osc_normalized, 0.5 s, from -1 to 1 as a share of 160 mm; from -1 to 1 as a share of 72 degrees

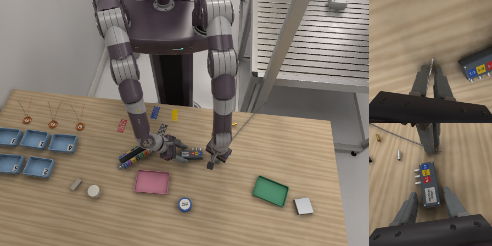R 478 103 26, -4 65 -76, 100 6 -1, 55. L 492 247 16, -1 -1 -100, -57 -82 1, 19. Camera 928 154 1130, -48 -4 -88, -5 100 -2

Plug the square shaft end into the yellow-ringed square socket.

[-0.003, -0.002, 0.000, 0.000, 0.000, 0.000, 0.09, 0.000, -0.001, -0.034, 0.000, 0.000, 0.000, 0.60]
